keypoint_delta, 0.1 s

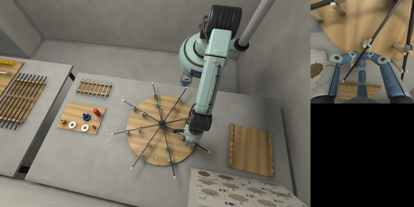R 128 862 258, -4 100 2, 54 0 84, 7, tips 0 -16 146, 8 5 146, -8 5 146. Base. Camera 929, -5 88 47, 100 5 0

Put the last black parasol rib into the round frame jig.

R500500500493500489507500511t500495500i507504500m494504500 B500500500
